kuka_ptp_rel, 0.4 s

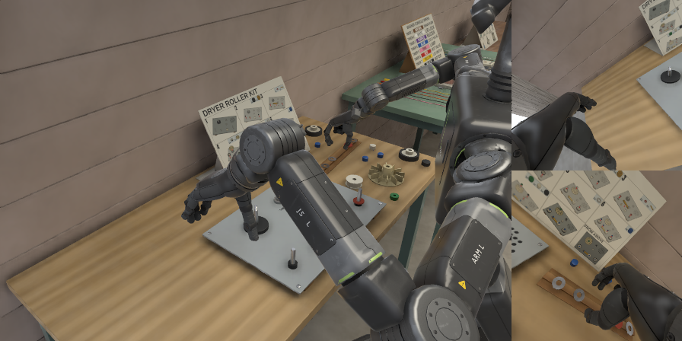R joints 99 94 -121 123 42 -50 65, 365 -431 73, 0 0 -100, 96 -26 0, 45, tips 15 17 124, 24 76 126, 6 76 125, -10 40 66, -21 39 59. L joints 59 73 -29 108 82 -86 14, 437 379 305, 0 0 -100, -97 25 0, 96, tips 15 12 123, 21 -106 124, 4 -106 125, -13 -107 122, -28 -104 102. Torso joints 359. Base. Camera 184 909 774, 30 -80 -52, -94 -34 -1

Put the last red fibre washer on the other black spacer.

R: PTP_REL {A1 -3.73, A2 6.74, A3 3.89, A4 -10.04, A5 11.70, A6 9.74, A7 -19.16}
